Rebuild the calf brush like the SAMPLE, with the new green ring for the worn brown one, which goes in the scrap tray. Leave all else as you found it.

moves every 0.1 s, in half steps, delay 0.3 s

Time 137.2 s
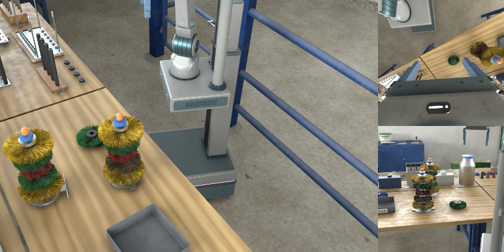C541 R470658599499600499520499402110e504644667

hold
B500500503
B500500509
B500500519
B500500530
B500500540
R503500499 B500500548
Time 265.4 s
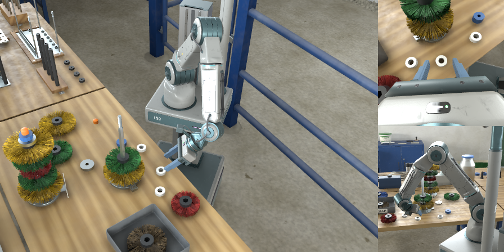C541 R493772512429571497495500600058e527662568

R471546499
R487536500
R497520501
R500506500
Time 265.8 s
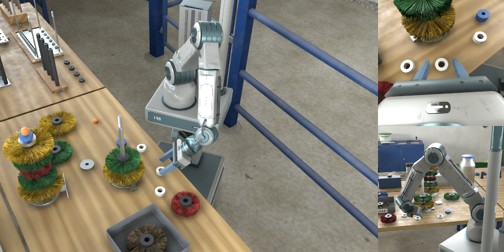C541 R488779512429571497495500600058e527664564

hold
hold
R500500500500500500460
R500500500500500500460
R500500500500500500460
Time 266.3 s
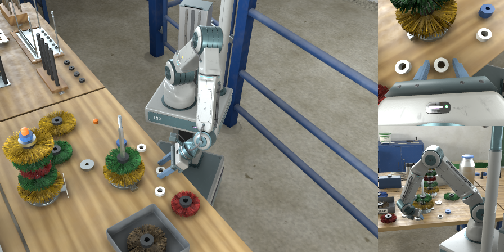C541 R487782512429571497495500600058e527667561

R500500500500500500490
R500488500500500500490
R498458499500500500490
R496426499500502500500
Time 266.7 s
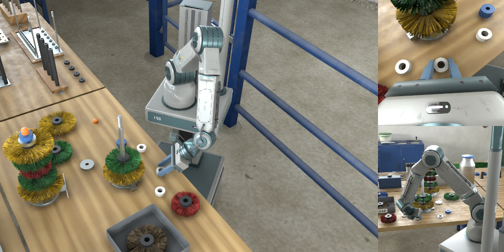C541 R487783512429571497495500600036e527667561

R492402499500504500500
R486392497500504500500
R480386496500506500500
R479386495500508500500
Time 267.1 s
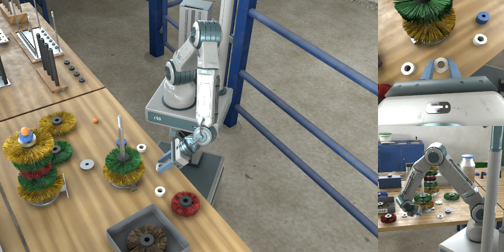C541 R487774512429571497496500600036e525663566

R479388493502508501500
R479388495502508501500
R473388493499508502500
R467390491499506502500
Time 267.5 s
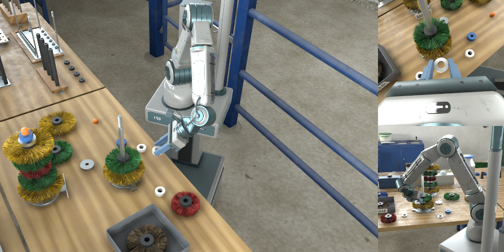C541 R483751511430571500500500600036e518653579

R459394490500506500500
R451400488500508500500
R441404487499508502500
R434410484499508502500
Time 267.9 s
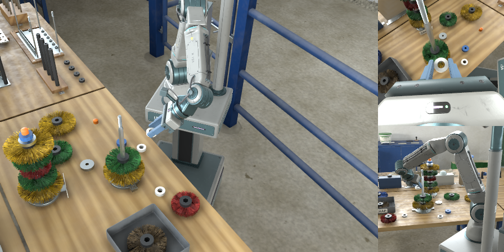C541 R478727510430571504505500600036e513649587

R425416483500508500500
R427438484500506500500
R441476487499504502500e496508480
R461510491
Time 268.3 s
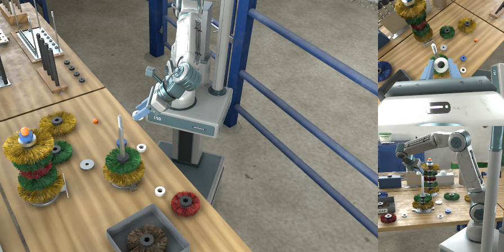C541 R466707507430571508511500599036e509648589

R483532494
R492538499500502500500
R497534501
R502524501
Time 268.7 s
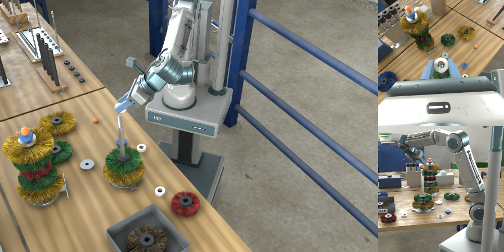C541 R453700505430571510514500599036e508649585

R502512501
hold
hold
hold
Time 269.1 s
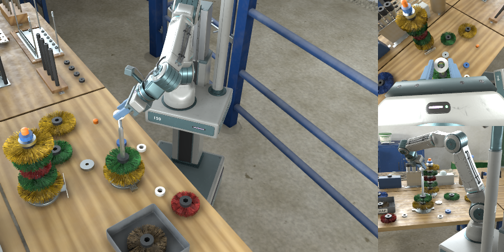C541 R452707505430571511515500599036e508650584

R500526500
R500554500
R500582500
R500594500
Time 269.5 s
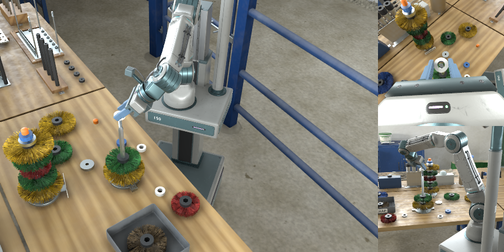C541 R453707505430571510515500599036e508650584

R500602500
R500602500
R500602500
R500596500
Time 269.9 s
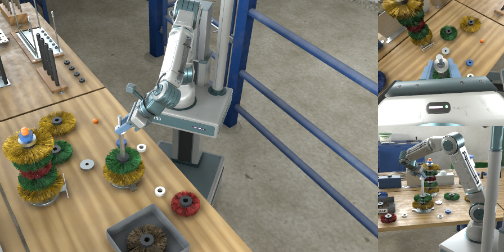C541 R452725505430571511515500599036e508652580

R500580500
R502560501
R500540500
R500526500
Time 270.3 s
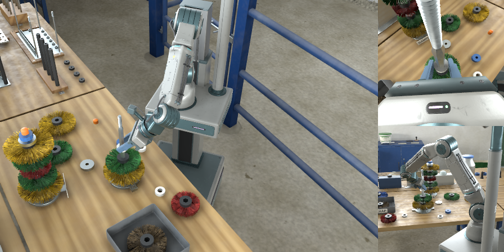C541 R452746504430571511515500599036e509657571

R500512500
hold
hold
R500500500500500500500
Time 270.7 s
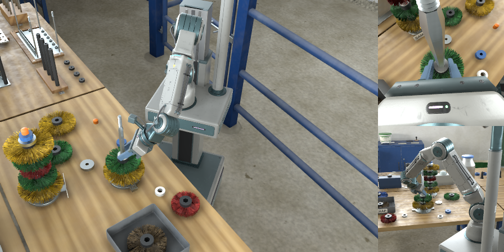C541 R452754504430571510515500599036e510660566

hold
hold
hold
R500500500500500500523
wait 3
R500498500
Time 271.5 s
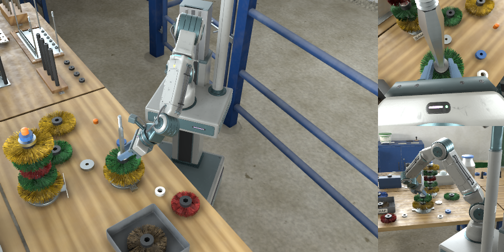C541 R453754504430571510515500599050e510660566

R500478500
R503452499
R522438497
R549438493
R577452486
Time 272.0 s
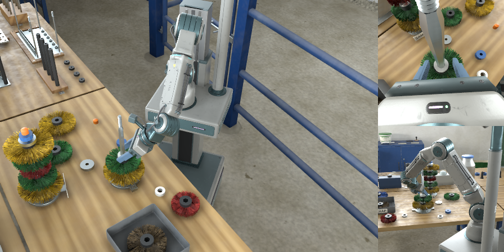C541 R453752504430571510515500599059e510659567

R589470479502502501500
R591500467
R588526458
R584540452
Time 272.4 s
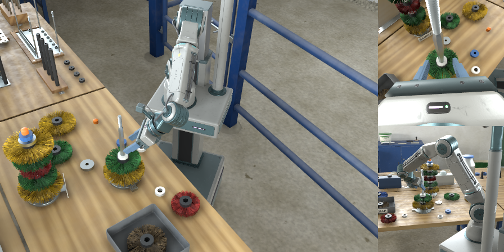C541 R462740503430571510515501599059e512656573

R580546451
R577550448500502500500
R577550448
R577550448
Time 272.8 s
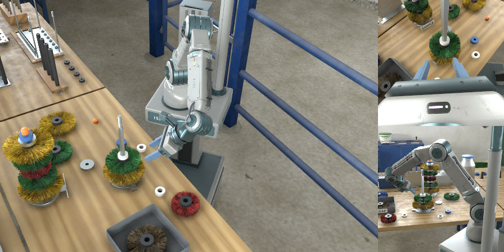C541 R481743494430571511516500599059e519661566

R578548450
R576550450
R576548450
R565542456498502499500
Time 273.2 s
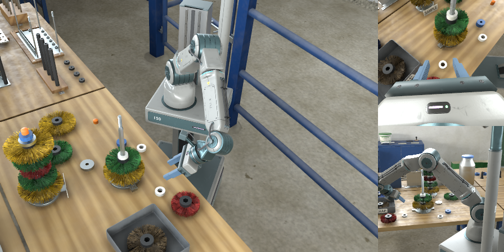C541 R497754483430570512517500599059e526673554

R552534465
R530520479
hold
hold
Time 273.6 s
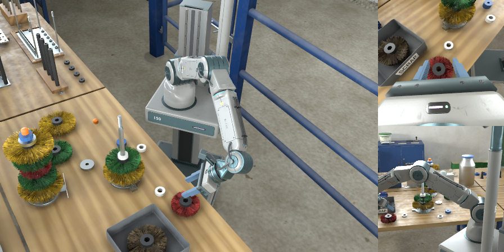C541 R513763473430571512517500598059e534689545

hold
hold
hold
R480520504
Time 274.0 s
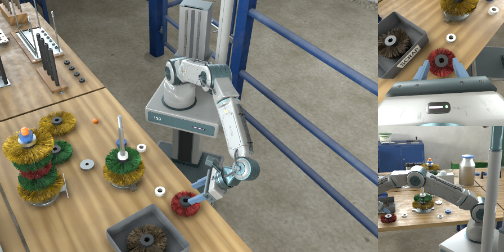C541 R517766470430571512518500598059e536694542

R462542506
R464550507
R482542504
R495524503
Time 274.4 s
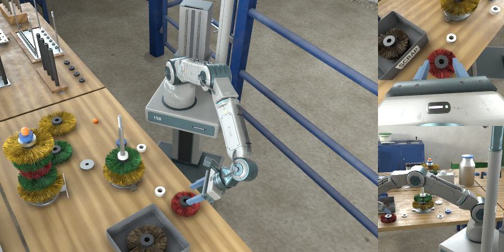C541 R514769471430571512518500598059e535693542

R498508499
hold
hold
R500500500500500500460
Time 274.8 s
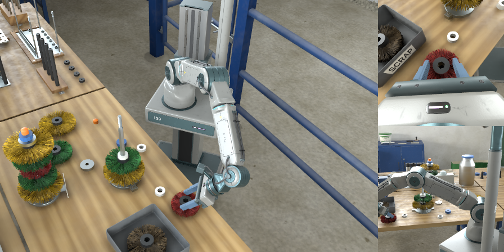C541 R510776471430571512517500598059e534695541

R500498500500500500460
R500498500500500500460
R500498500500500500490
R500484500500500500490
R500454500500500500490
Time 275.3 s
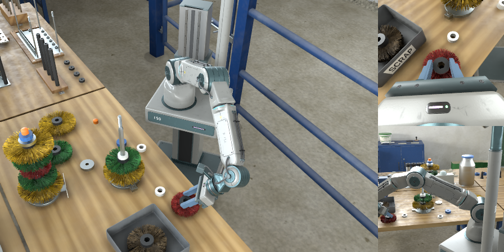C541 R511776471430571512517500598042e534695541

R492424504
R480406510
R468398519
R461398523
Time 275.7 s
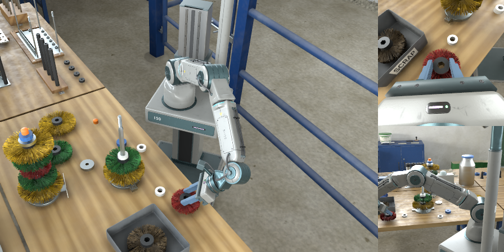C541 R511770471430571512517500598042e533693542

R458398524502498501500
R456400523
R456400525
R456400525500500500500
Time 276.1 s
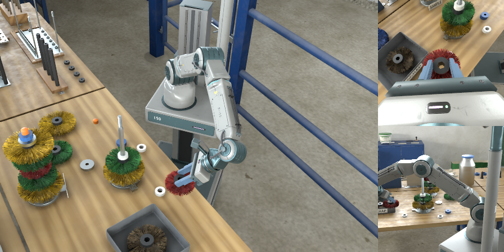C541 R504749475430571512517500598042e529680549

R456402525
R456402525e482460540
R451404526500498500500e482464540
R448406529
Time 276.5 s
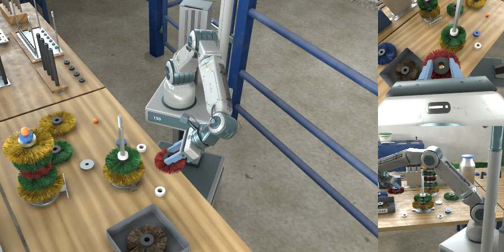C541 R494728481430571512516500599042e523669558

R440414533
R433420537
R425430542
R419440547
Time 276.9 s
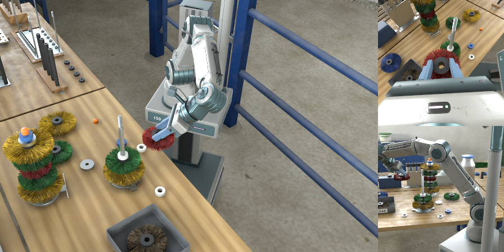C541 R484708487431571511515500599042e518661567

R415452547500498500500
R414460549
R421482545
R442514533
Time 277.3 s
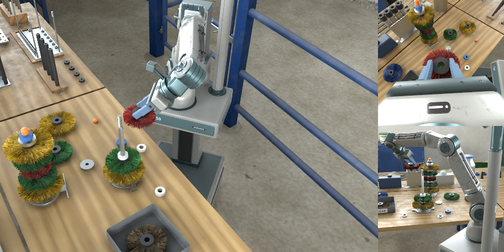C541 R468694496430571511515500599042e512654576

R466538518
R487544508
R497536503
R500528500
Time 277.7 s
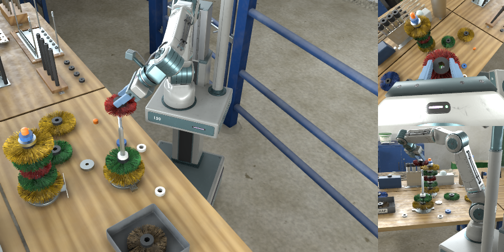C541 R453693504430571510515500599042e507650585

R500518500
R500508500
hold
hold
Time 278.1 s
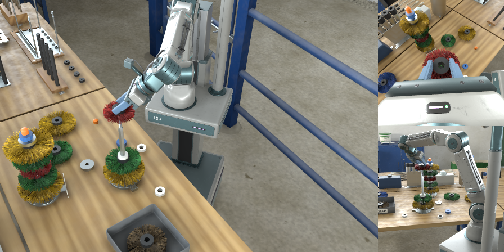C541 R452700505430571510514500599042e506650585

R500520500
R500540500
R500552500
R502552501
